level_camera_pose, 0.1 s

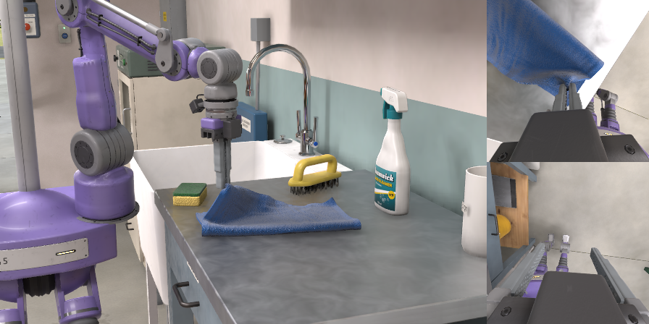R -460 217 1025, 0 100 0, -94 0 -34, 80. L -49 347 1286, 0 100 1, -69 1 -73, 4. Camera 1324, 0 23 97, 100 2 0
R385554506500600500406500466080 L488587571500600501431501427004

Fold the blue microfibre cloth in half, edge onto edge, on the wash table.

L492583563500600500431500427001
